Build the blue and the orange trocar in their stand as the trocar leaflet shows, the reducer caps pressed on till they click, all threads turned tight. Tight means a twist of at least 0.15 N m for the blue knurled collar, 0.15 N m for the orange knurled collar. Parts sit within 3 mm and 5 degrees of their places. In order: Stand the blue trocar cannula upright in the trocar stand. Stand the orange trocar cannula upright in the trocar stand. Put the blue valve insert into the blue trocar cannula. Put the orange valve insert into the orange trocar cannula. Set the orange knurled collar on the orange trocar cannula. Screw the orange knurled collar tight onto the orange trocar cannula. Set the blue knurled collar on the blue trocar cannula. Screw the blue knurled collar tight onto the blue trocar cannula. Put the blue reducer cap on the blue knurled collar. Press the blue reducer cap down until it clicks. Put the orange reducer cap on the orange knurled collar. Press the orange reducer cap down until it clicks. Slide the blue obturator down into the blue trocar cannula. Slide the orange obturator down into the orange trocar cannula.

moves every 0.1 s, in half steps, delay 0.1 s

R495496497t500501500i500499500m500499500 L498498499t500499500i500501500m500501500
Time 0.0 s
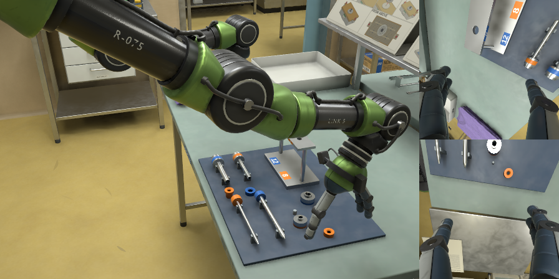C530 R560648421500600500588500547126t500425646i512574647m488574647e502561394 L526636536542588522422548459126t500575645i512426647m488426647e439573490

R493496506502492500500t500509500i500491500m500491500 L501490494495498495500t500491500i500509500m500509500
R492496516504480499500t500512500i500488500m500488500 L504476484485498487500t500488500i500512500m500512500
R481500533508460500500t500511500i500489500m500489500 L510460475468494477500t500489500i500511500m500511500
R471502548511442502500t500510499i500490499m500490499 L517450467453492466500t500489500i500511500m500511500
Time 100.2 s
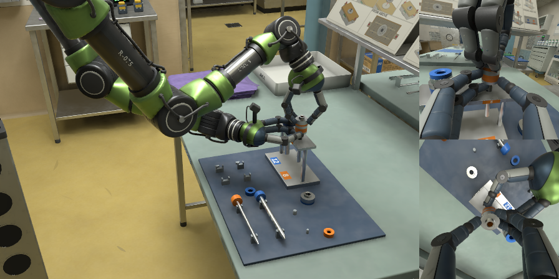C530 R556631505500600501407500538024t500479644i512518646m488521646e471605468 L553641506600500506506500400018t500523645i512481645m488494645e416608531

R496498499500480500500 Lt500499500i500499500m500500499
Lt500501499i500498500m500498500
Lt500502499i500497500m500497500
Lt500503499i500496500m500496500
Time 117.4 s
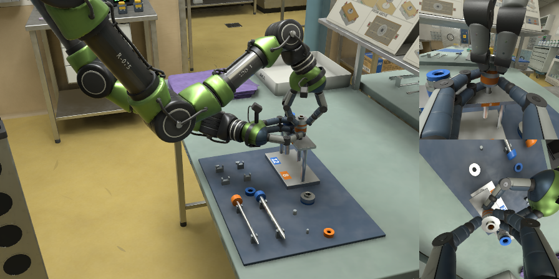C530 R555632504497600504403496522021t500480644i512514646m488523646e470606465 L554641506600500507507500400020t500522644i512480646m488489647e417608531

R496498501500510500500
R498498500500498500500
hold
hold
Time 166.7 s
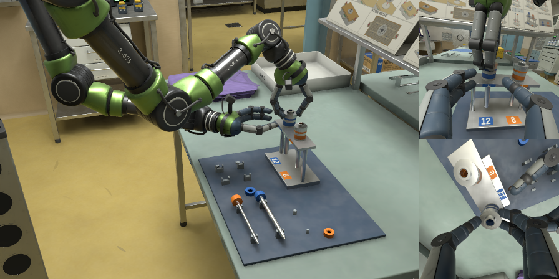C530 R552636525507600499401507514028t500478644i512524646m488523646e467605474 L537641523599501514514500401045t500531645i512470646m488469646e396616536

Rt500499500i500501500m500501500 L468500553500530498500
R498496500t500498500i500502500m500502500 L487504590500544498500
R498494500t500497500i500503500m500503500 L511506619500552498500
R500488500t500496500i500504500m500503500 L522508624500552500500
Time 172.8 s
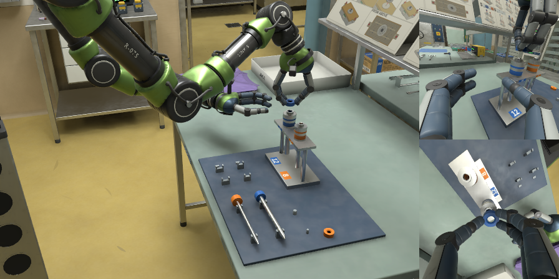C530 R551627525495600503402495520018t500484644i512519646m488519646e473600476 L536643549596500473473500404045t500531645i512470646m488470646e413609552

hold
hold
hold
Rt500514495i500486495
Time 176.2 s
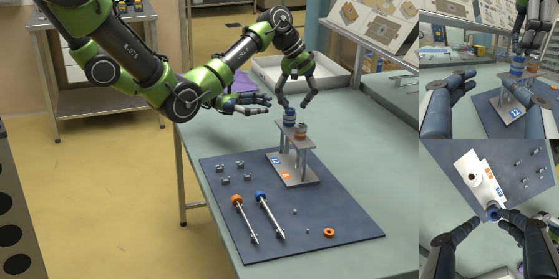C530 R554629525499600501402499521030t500476645i512523646m488523647e473601476 L536643550596500473473500404045t500531645i512470646m488470646e413609552

R507508496
R501514498
R498518499
R498522499
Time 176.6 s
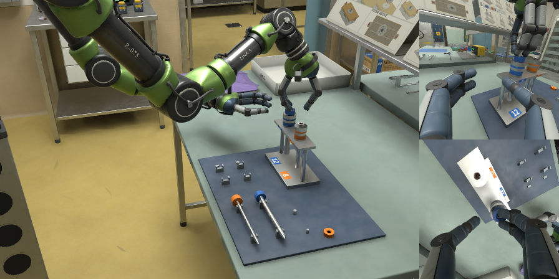C530 R556630524500600501402500521031t500476645i512524646m488523646e474600476 L536643550596500473473500404045t500531645i512470646m488470646e413609552

R498526499
R500526498
hold
Ri500501502m500502502
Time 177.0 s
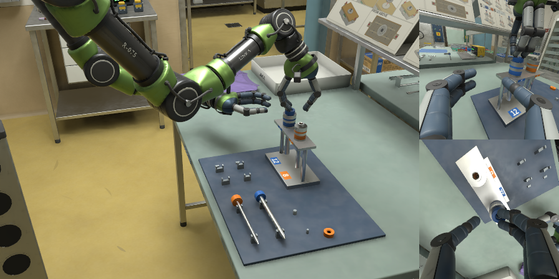C530 R556631524500600501402499520030t500476645i512523645m488522645e474600476 L536642549596500473473500404045t500531645i512470646m488470646e413609552

hold
R500524498i500501503
Ri500501503
R500506498m500502502
R498476499500500498500m500502502
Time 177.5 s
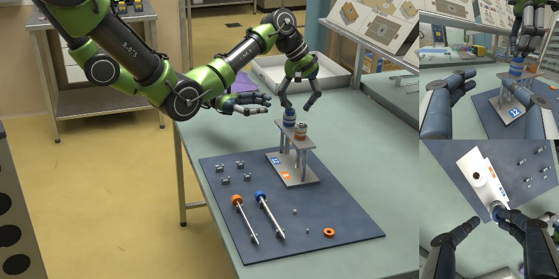C530 R556631524499600501402499520030t500476645i512523646m488523646e475600476 L536642549596500473473500404045t500531645i512470646m488470646e413608552

R500450490502502500500t500499500i500503502m500503502
R500434475501506498500
R500444442501512498500i500500499m500500499
R501474405500520498500m500499499
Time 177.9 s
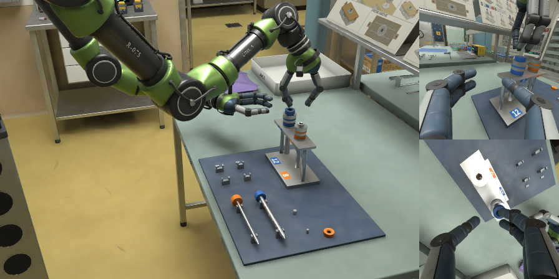C530 R557625523499600502402498522033t500475645i512525648m488525648e476599477 L537643550596500473473500404045t500531645i512470646m488470646e413609552

R506506373500526500500
R512530355498528500500
R515546350498530500500
R513556353498530500500
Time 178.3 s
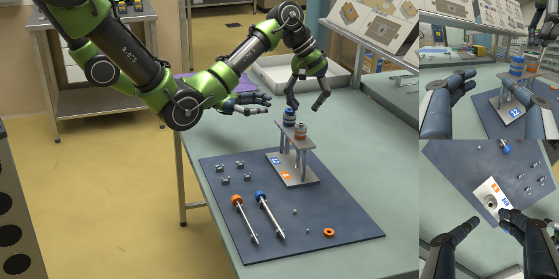C530 R558624502500600502407499536033t500475645i512524647m488524647e474604466 L536643549596500473473500404045t500531645i512470646m488470646e413609552

R512562355498530500500
R510564355498530500500
R508570358498530499500
R509574362498530499500
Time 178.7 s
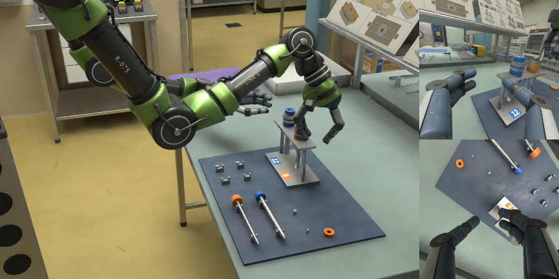C530 R561634480499600501413499550033t500475645i512524647m488524647e471608458 L536643549596500473473500404045t500531645i512470646m488470646e413609552

R510582366498530499500
R510588372500530500500
R508592389500526498500 L498498500
R505592412500522498500
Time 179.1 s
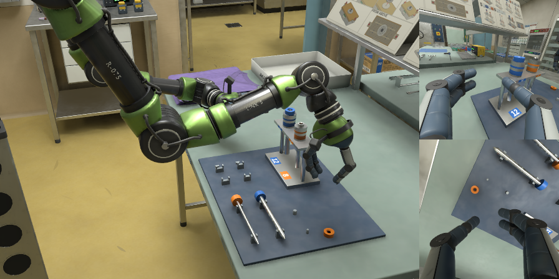C530 R564649455500600501425499566033t500475645i512524647m488524647e467611448 L536643549596500473473500404045t500531645i512470646m488470646e413609552

R501582444498516499500
R499564471
R498542490
hold
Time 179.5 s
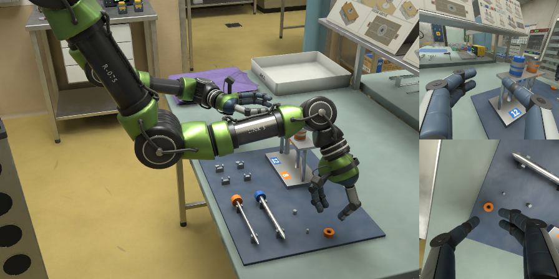C530 R565662445500600501431499572033t500475645i512524647m488524647e467611446 L536643549596500473473500404045t500531645i512470646m488470646e413609552

hold
hold
hold
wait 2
R499498502
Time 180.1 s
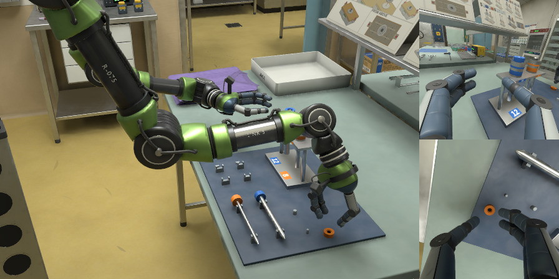C530 R565665445500600500431500572033t500475645i512524647m488524647e466611446 L536643549596500473473500404045t500531645i512470646m488470646e413609552

hold
hold
R498496500
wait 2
R498512499500502500500
R498528499
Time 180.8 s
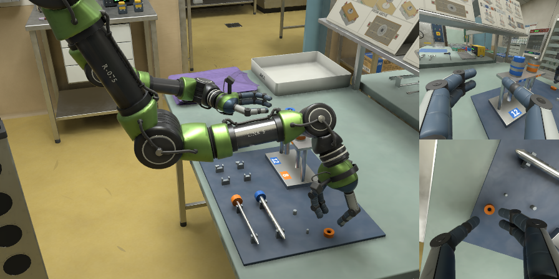C530 R565664445500600500431500572033t500475645i512524647m488524647e467611446 L536643549596500473473500404045t500531645i512470646m488470646e413609552

R498542499
R498546500500502500500
R498540500
R498532500t500504500i500495500m500495500
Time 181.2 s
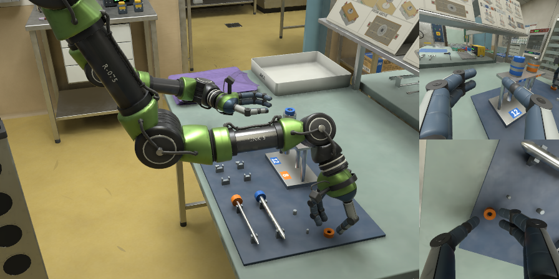C530 R565671445500600500432500573033t500475645i512524647m488524647e467611446 L536643549596500473473500404045t500531645i512470646m488470646e413609552

R498522500t500505500i500494500m500494500
R498514499i500494500
Rt500505500i500494500m500494500
Rt500505500i500494500m500494500
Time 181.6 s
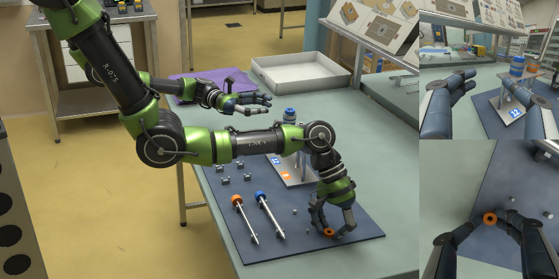C530 R565675445500600500432500573023t500479645i512519647m488519647e467611447 L536643549596500473473500404045t500531645i512470646m488470646e413609552

Rt500505500i500494500m500494500
Rt500501499i500498499m500499499
Rt500507497i500494497m500495497
Rt500513494i500490495m500490495
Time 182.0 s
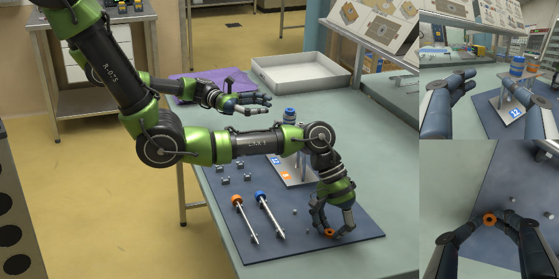C530 R565676445500600500432500573018t500481646i512515647m488516647e467611447 L536643549596500473473500404045t500531645i512470646m488470646e413609552

R498488500t500517493i500487495m500487495
R496470501
R496444509500498500500
R495420522502496500500m500486495
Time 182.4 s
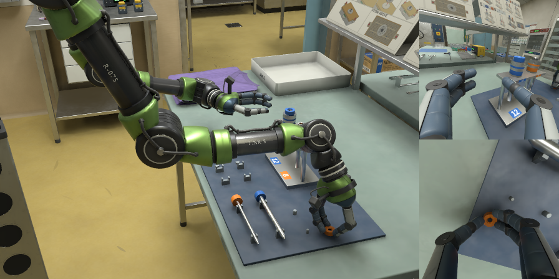C530 R565673445500600500432500573014t500484644i512514646m488516646e467611446 L536643549596500473473500404045t500531645i512470646m488470646e413609552

R492402543502492500500
R490390566502490501500
R485386590500488502500
R485386605500486502500
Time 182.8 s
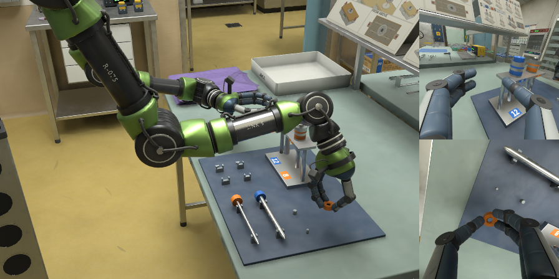C530 R564657452500600501429499570014t500484644i512514646m488516646e466611448 L536643549596500473473500404045t500531645i512470646m488470646e413609552

R483392613502486501500
R482398618502486501500
R482402620503486503500
R481408624503484503500
